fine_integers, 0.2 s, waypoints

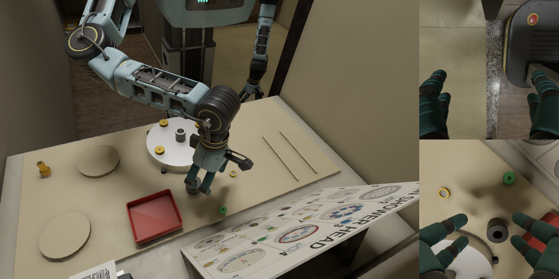R 532 -190 869, -2 1 -100, 60 -80 -2, 54, tips 19 -34 119, 19 37 122, -19 38 124, -19 -37 122. L 0 310 578, 0 0 -100, 0 -100 0, 112, tips 19 66 131, 19 -66 131, -19 -66 131, -19 66 131. Base. Camera 818 -359 1358, -60 33 -73, 41 91 8
53192,-19003,86918,-29709,-9827,201,5441,1862,-3387,11881,1857,3674,12203,-1857,3822,12369,-1857,-3727,12249,22,31016,57768,-31415,-5,45,11170,1857,6610,13104,1857,-6612,13102,-1857,-6610,13103,-1857,6615,13101,0,0,0

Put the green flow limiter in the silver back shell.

58401,-19441,84925,-29575,-10504,-43,3220,1843,-2367,10921,1857,2574,11003,-1857,2219,10887,-1857,-2627,11049,-69,31001,57732,-31416,-7,27,11170,1857,6612,13103,1857,-6612,13102,-1857,-6612,13102,-1857,6616,13100,8,5,4
